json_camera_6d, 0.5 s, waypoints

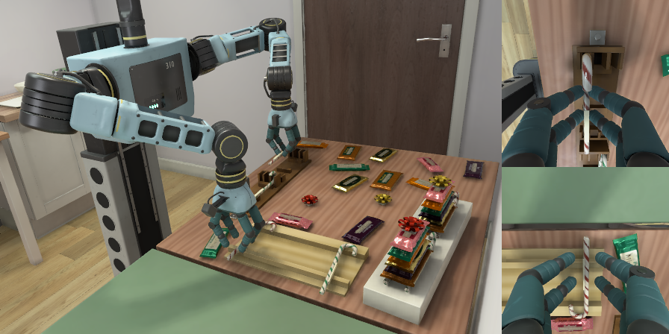R -26 152 879, 9 91 41, -85 -15 51, 25, tips 19 -20 131, 19 20 131, -19 20 131, -19 -20 131. L 101 -52 1273, 9 91 41, 85 15 -51, 3, tips 18 11 130, 19 -9 131, -19 -8 131, -19 12 130. Base. Camera 544, -8 -91 -41
{"right": {"position": [-0.026, 0.152, 0.879], "rotation": [-0.524, 0.390, -0.757, -0.847, -0.149, 0.510], "gripper": 0.025, "thumb": [0.019, -0.020, 0.131], "index": [0.019, 0.020, 0.131], "middle": [-0.019, 0.020, 0.131], "ring": [-0.019, -0.020, 0.131]}, "left": {"position": [0.101, -0.052, 1.273], "rotation": [0.526, -0.390, 0.755, 0.846, 0.150, -0.512], "gripper": 0.003, "thumb": [0.018, 0.011, 0.130], "index": [0.019, -0.009, 0.131], "middle": [-0.019, -0.008, 0.131], "ring": [-0.019, 0.012, 0.130]}, "base": [0.000, 0.000, 0.000]}

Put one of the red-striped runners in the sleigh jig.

{"right": {"position": [-0.026, 0.152, 0.879], "rotation": [-0.524, 0.389, -0.758, -0.848, -0.147, 0.510], "gripper": 0.025, "thumb": [0.019, -0.021, 0.130], "index": [0.019, 0.020, 0.131], "middle": [-0.019, 0.021, 0.131], "ring": [-0.019, -0.020, 0.131]}, "left": {"position": [0.102, -0.025, 1.287], "rotation": [0.542, -0.386, 0.747, 0.834, 0.133, -0.536], "gripper": 0.000, "thumb": [0.018, 0.003, 0.127], "index": [0.019, 0.002, 0.126], "middle": [-0.019, 0.003, 0.125], "ring": [-0.019, 0.001, 0.126]}, "base": [0.000, 0.000, 0.000]}
